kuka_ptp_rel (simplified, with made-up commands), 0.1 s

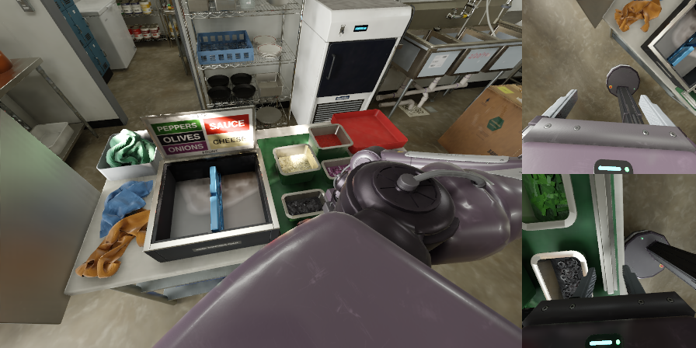R joints 85 133 -123 132 -58 -21 29, 129 -429 107, 0 0 -100, -81 59 0, 47. L joints 0 147 32 114 -81 62 137, 366 251 535, 0 0 -100, 0 -100 0, 110. Torso joints 926. Base. Head -47 52. Camera 104 -56 731, 42 -45 -79, -73 -68 0

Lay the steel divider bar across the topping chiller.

R: PTP_REL {A1 -3.33, A2 -0.32, A3 0.61, A4 -1.55, A5 3.44, A6 1.66, A7 -2.02}
L: PTP_REL {A1 0.07, A2 0.29, A3 -0.03, A4 -0.28, A5 -0.17, A6 0.28, A7 -0.30}
SET_torso({t1 -1.7})
